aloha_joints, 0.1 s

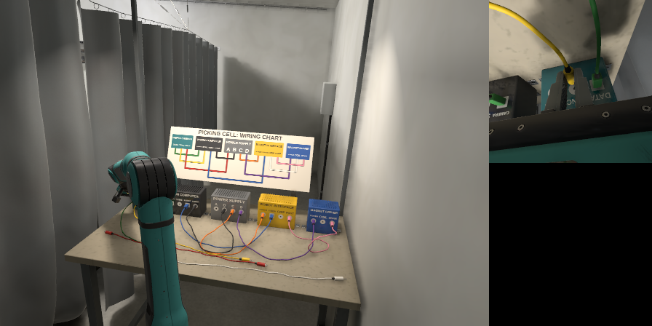R joints -30 4 105 -26 49 55, 711 295 69, 49 -10 -86, 19 98 0, 12. Base. Camera -642 -194 721, 95 -1 -31, 0 -100 3
[-0.530, 0.078, 1.840, -0.454, 0.860, 0.960, 0.11, 0.000, 0.000, 0.000]

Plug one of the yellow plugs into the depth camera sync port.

[-0.518, 0.089, 1.824, -0.438, 0.866, 0.938, 0.00, 0.000, 0.000, 0.000]
